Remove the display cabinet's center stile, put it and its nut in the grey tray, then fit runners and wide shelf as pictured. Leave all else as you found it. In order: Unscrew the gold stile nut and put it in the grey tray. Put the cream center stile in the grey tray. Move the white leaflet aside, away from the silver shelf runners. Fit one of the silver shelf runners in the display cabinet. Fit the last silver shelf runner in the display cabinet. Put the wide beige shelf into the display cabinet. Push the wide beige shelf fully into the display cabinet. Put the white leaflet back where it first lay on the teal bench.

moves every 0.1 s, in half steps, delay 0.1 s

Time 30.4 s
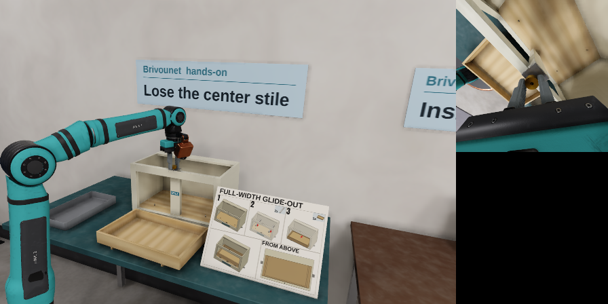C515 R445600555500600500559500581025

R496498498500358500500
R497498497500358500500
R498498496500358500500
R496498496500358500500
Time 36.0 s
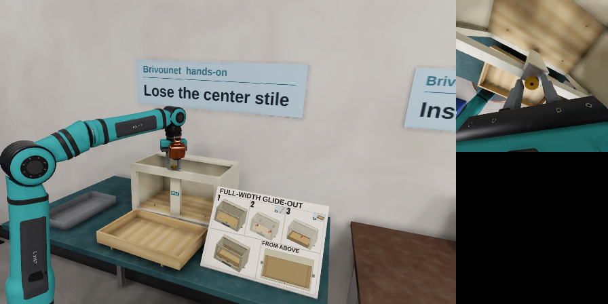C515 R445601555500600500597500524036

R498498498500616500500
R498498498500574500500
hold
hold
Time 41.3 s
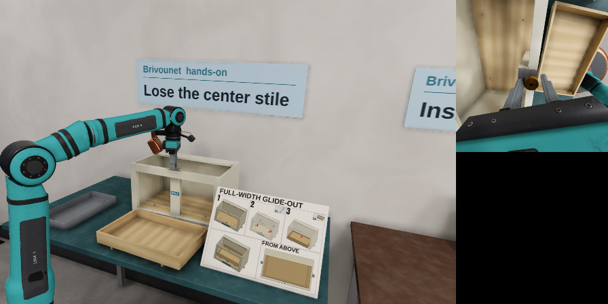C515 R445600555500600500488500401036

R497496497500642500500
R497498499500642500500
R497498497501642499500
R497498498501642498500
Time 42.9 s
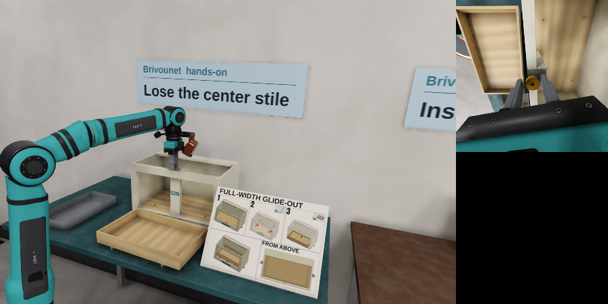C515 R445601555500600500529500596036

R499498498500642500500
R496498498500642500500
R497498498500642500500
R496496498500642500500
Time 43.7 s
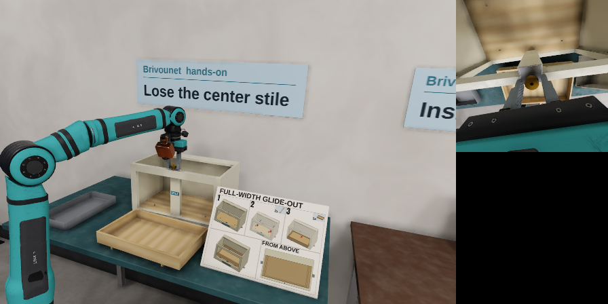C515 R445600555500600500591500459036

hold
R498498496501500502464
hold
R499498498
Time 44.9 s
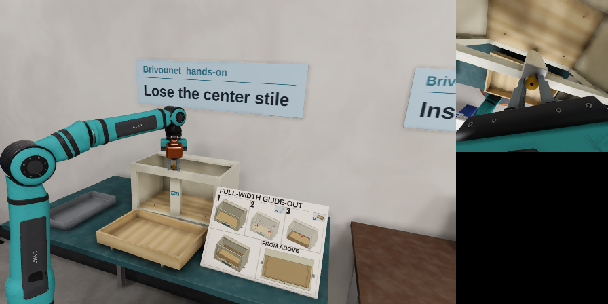C515 R445600555500600500592500539025

R496498498500360500500
R497498498500360500500
R496498498500360500500
R496498498500360500500
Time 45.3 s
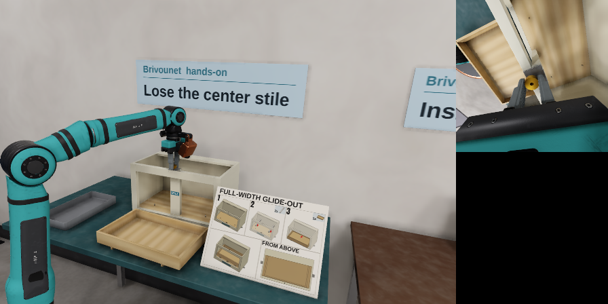C515 R445600555500600500544500590025

R497498497500360500500
R495498497500360500500
R496498496500360500500
R495498495500360500500
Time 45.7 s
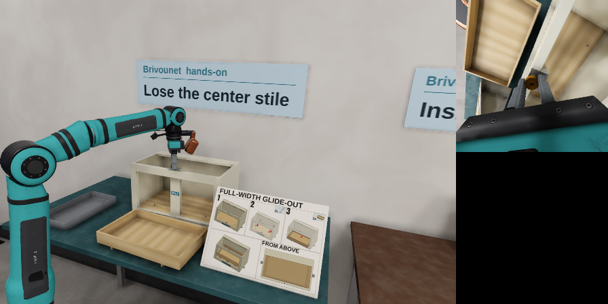C515 R445600555500600500464500593025

R497498496500360500500
R498498496500360500500
R497498497500360500500
R498498496500360500500
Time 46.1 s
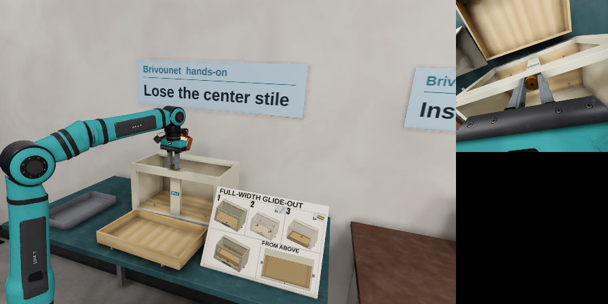C515 R445600555501600500407501538024

R497498497500360500500
R498498496500360500500
R497498496498360502500
R497498497497360501500
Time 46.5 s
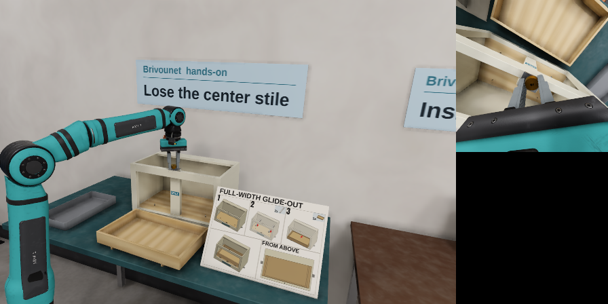C515 R445600555500600501409501459024

R498498496497360501500
R498496496500384500500
R498492497500428500500
R498488496
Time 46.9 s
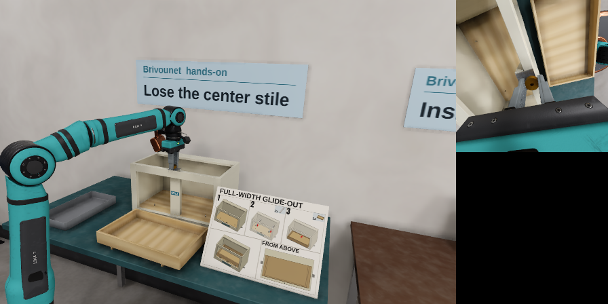C515 R445600555500600500462500407024

hold
hold
R497496497500500500500
hold
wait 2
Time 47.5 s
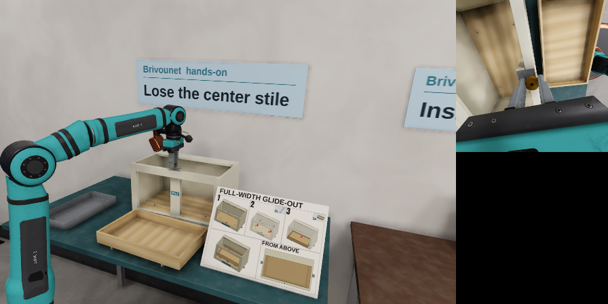C515 R445599555500600500470500405024

R495464497
R486438496500506500500
R452444494504518501500
R416480494507532502500
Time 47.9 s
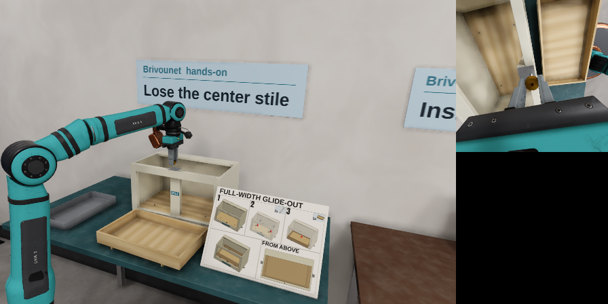C515 R443593555500600501467501406024

R385518492510540503500
R373538492512544502500
R371550492512546503500
R372554493514546504500
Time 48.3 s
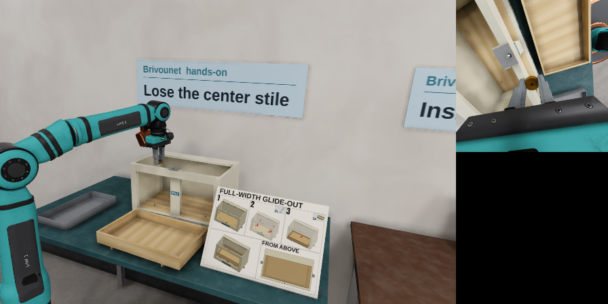C515 R426596554500600506448505415024

R370554493512546504500
R372554495514546505500
R374554496512546505500
R378552501513546504500
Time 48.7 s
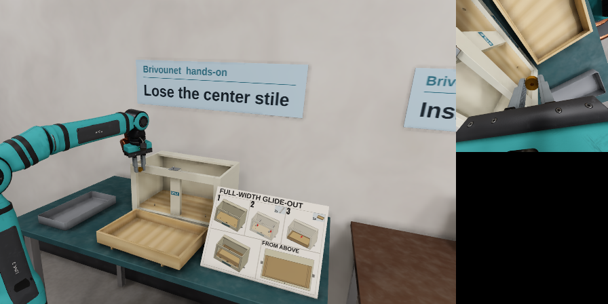C515 R405606553501599512427509432024

R381550506512546505500
R383548510512546507500
R386548514513546506500
R387546518512546507500
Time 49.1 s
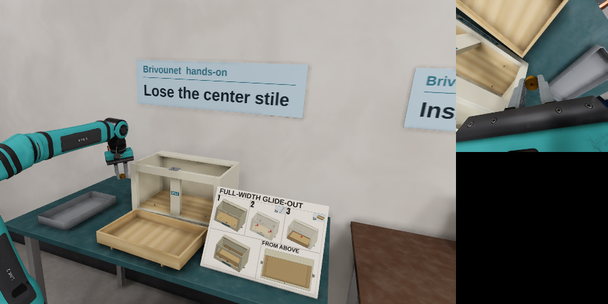C515 R385615554502598518411510455024

R391544522513546506500
R393544528512546507500
R396544531512546508500
R397542536512546509500
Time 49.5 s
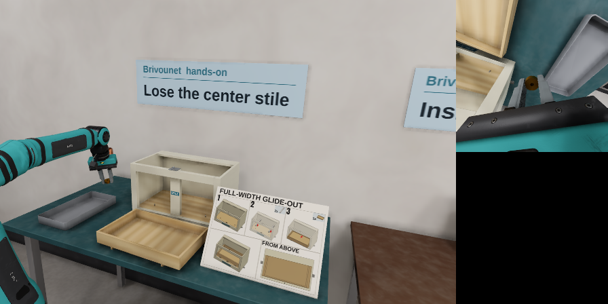C515 R367623558505597524402510481024

R399540538513546508500
R400540541513546507500
R401542542512546508500
R404546543512546507500
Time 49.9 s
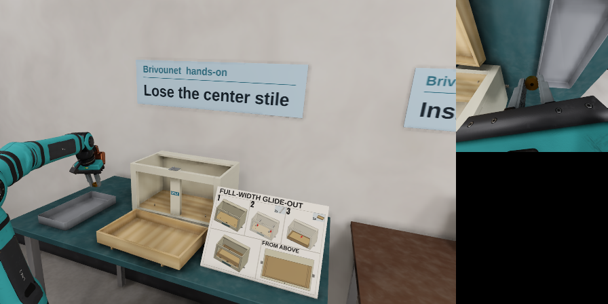C515 R350630565509595528401507508024

R414566540511542509500
R425586534509536506500
R450600521505524505500
R472596511
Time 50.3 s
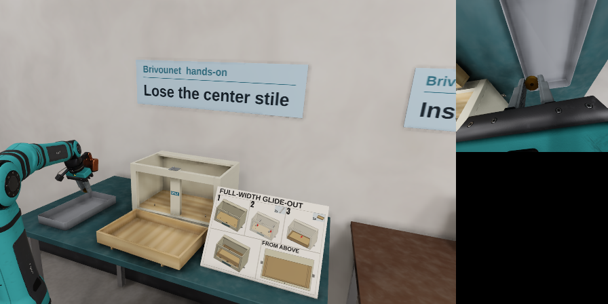C515 R336642571512594531405502532024

R490566501503504501500
hold
hold
hold
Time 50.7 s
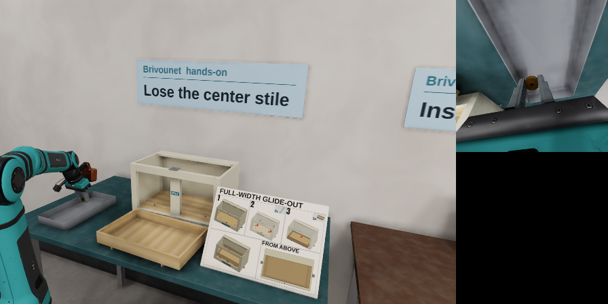C515 R334652572512594532406500535024

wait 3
R502498499
hold
R504498499
hold
hold
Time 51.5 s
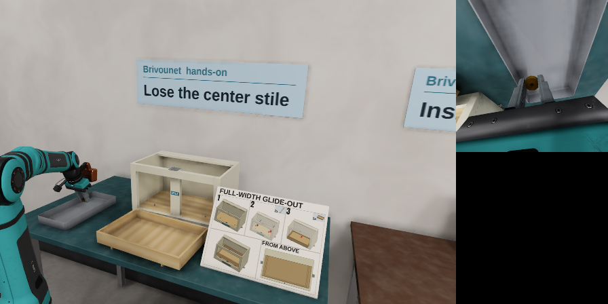C515 R334653572512594532406500535024

hold
R499528498500502500500
R499558498501502502500
R499576498
R499570498
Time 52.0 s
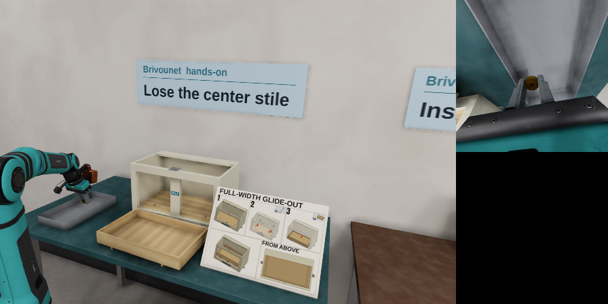C515 R334656572512594532407500536024

R499550498500500500500
R501536497
R501520497
R501508497500500500515
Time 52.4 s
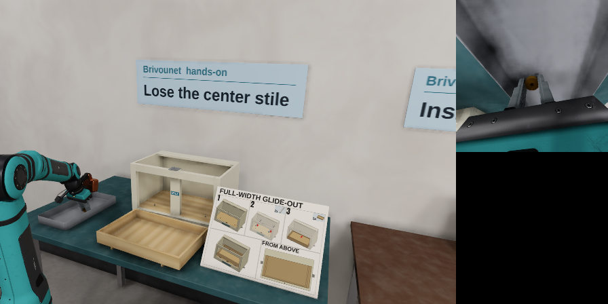C515 R334667572512594532407500536024

R499500498500500500512
hold
hold
hold
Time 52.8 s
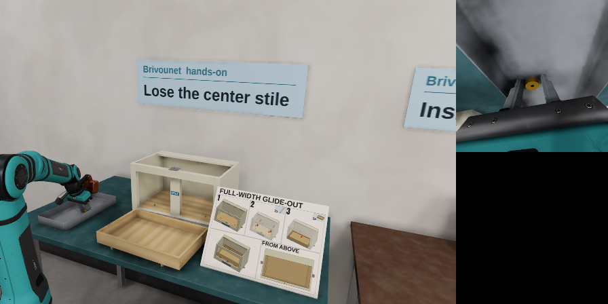C515 R334668572512594532407500536036

hold
R501466497
R501434497
R506396498
R513378495500500500539
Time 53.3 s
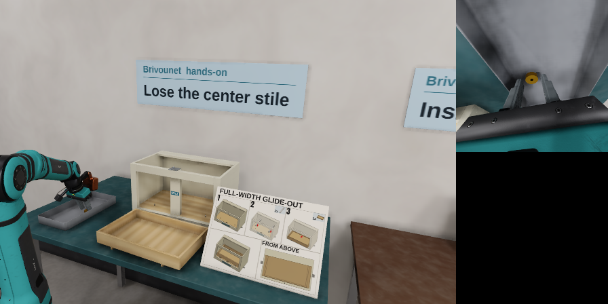C515 R334662572512594532407500536036

R537378490
R562386483
R590406476502500499500
R606422470
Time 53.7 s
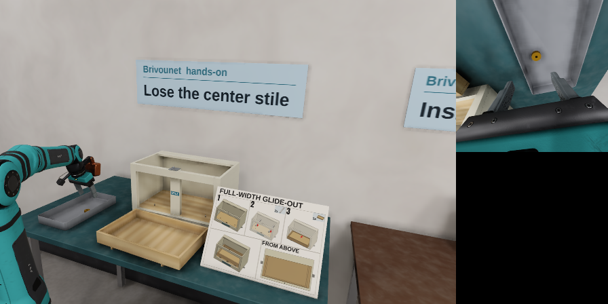C515 R341642571512594532407500536075

R616432468504500499500
R618436468
R620436467503500497500
R620436467
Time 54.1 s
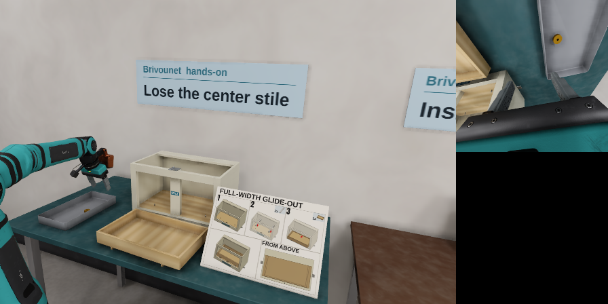C515 R360631566512594533406499535075

R620436467
R620438467501500497500
R619438470503502497500
R622438471
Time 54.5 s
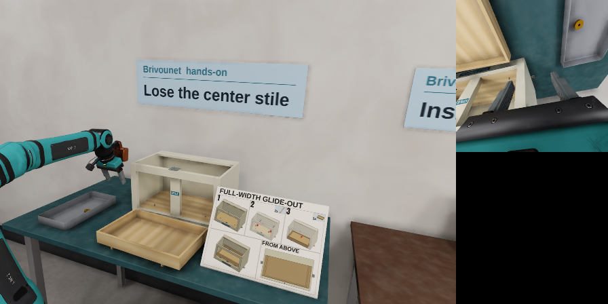C515 R380620561512593534406499535075

R621438474505502496500
R624438476505500496500
R625440480507500495500
R626438482507500495500
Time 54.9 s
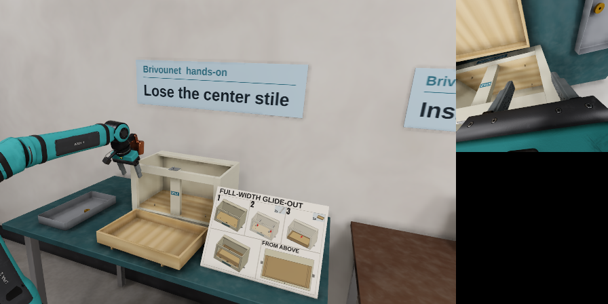C515 R400610557513592537406499535075

R625440487507502495500
R626440489507502495500
R627442491509502495500
R626444495509500496500
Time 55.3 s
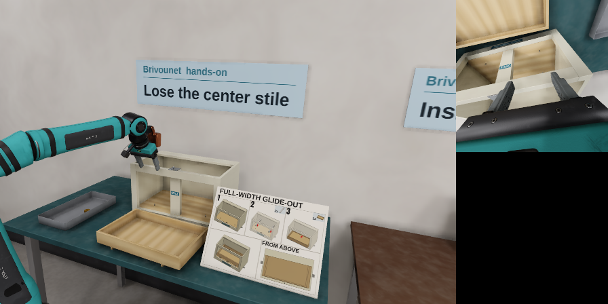C515 R424599554515590541407499536075

R625460503511500496500
R619482514509500495500
R592522529507502495500
R559556537
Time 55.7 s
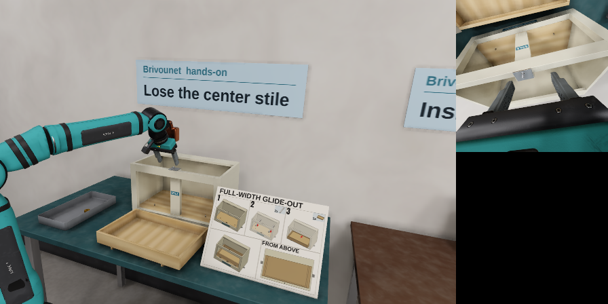C515 R444595556517587546407499536075

R530572540
R514566535
R507542523
hold
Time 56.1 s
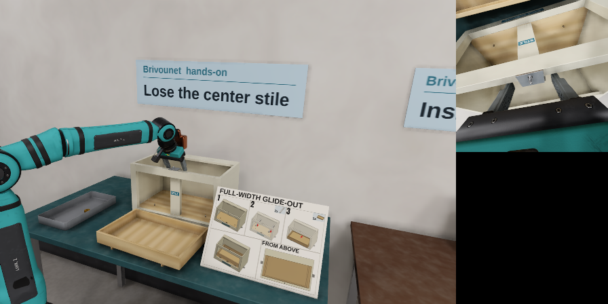C515 R448606563518587546407500536075

hold
R497498499500500500460
R497498499500500500460
R497498499500500500460
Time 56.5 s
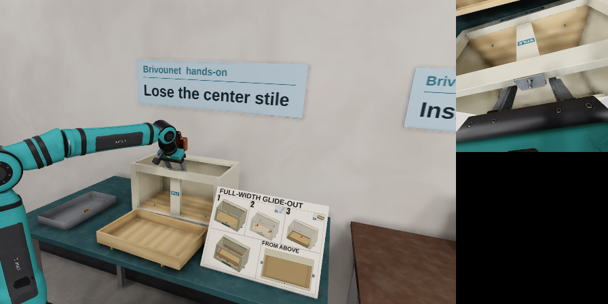C515 R448607563518587546407500536054

R499498496500500500490
R499498496500500500490
R499498498500500500490
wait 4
R497472499
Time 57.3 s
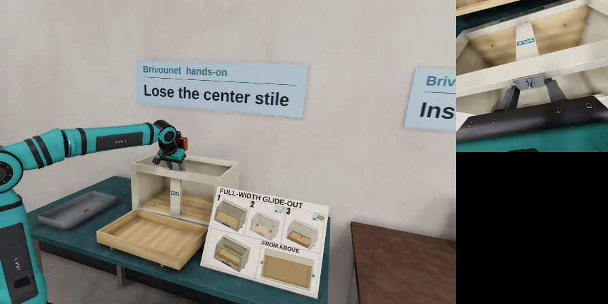C515 R448607563518587546407500536049

R497442499502500499500
R500406504504500499500
R502384510506500498500
R496370519507500497500
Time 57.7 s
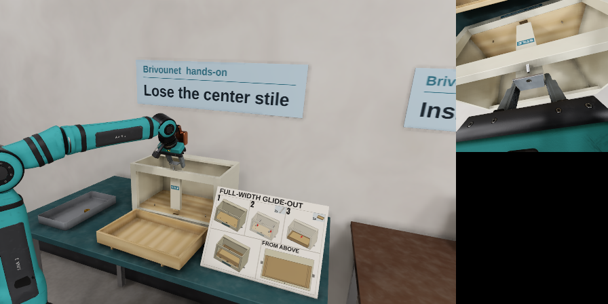C515 R448597563518586547407500536049

R485366523511498496500
R462368523513498495500
R438376524517498493500
R416386521517500494500
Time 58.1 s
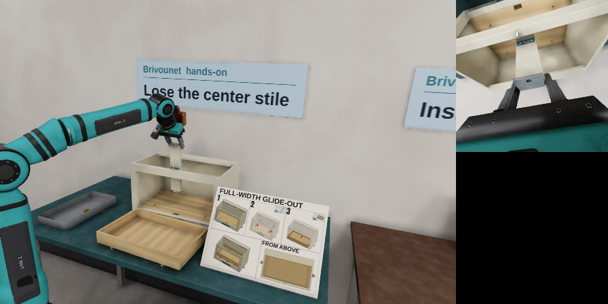C515 R444574568520583553407500536049

R403396520519500493500
R394404519517500494500
R389408519519498495500
R385414518518498495500
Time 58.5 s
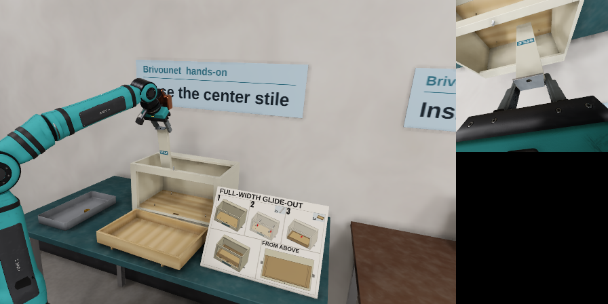C515 R430559571523577560407500536049

R382422517518498495500
R377436519518498495500
R370452519516498496500
R365470521514500497500
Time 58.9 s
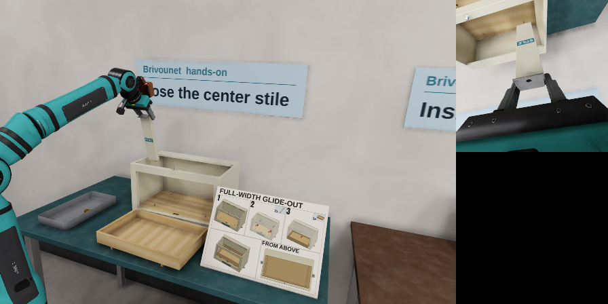C515 R407546575525569568406499535049

R362490520511500496500
R365512521509500496500
R368530518507498497500
R374548518
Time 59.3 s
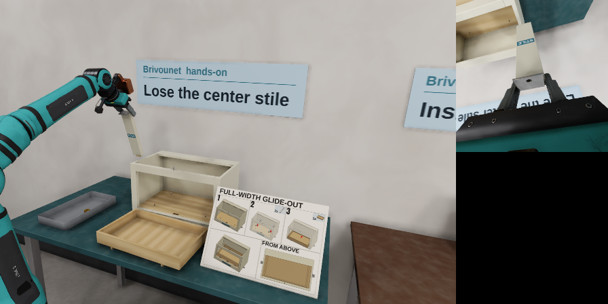C515 R388546578527565571407500536049

R378562517
R384574516
R388582515500500500500
R392586513
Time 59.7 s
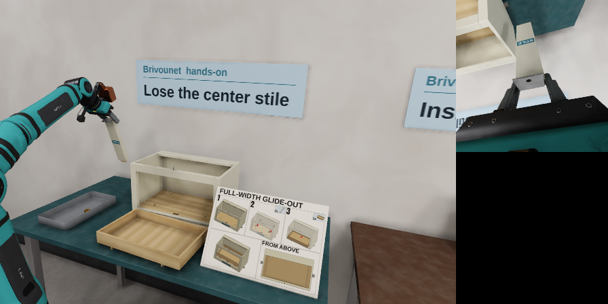C515 R365558582527564572406500535049

R394588512
R394588513
R394588513
R392588514
